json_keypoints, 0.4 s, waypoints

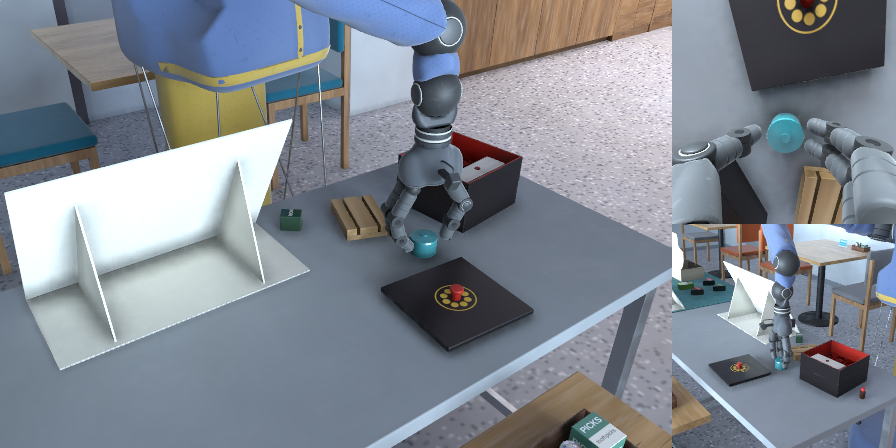R 772 -188 40, -1 2 -100, -45 -89 -1, 57, tips 0 -41 176, 15 39 177, -15 39 178. Camera 1361 -988 653, -61 60 -52, 70 71 0
{"arm": {"points": [772.9, -190.5, 159.5, 789.8, -153.8, 40.0, 754.6, -222.7, 39.0], "thumb": [0.0, -40.7, 176.3], "index": [15.2, 39.3, 177.5], "middle": [-15.2, 39.3, 177.7]}}

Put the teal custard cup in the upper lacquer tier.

{"arm": {"points": [772.3, -190.4, 157.8, 787.4, -157.7, 38.4, 756.2, -218.7, 37.4], "thumb": [0.0, -33.2, 176.3], "index": [15.2, 32.3, 177.5], "middle": [-15.2, 31.8, 177.7]}}
